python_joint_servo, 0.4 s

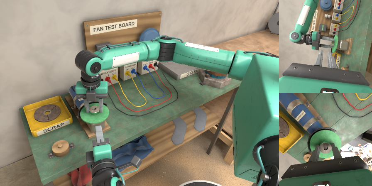R joints 89 7 -82 70 86 -98 -51, 658 37 119, 0 -1 -100, -91 -41 1, 40. L joints 12 35 -8 123 -94 41 -125, 565 165 156, 57 -82 0, 0 0 -100, 18. Torso joints 579. Camera 328 533 656, 23 -76 -61, -94 -33 6
right.servo_j([1.550, 0.123, -1.426, 1.229, 1.497, -1.707, -0.896])
right.gripper.move(0.040)
left.servo_j([0.201, 0.603, -0.133, 2.146, -1.638, 0.718, -2.181])
left.gripper.move(0.018)
torso.move(0.579)

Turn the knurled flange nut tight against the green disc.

right.servo_j([1.535, 0.121, -1.400, 1.231, 1.475, -1.715, 0.062])
right.gripper.move(0.028)
left.servo_j([0.203, 0.603, -0.132, 2.145, -1.637, 0.719, -2.180])
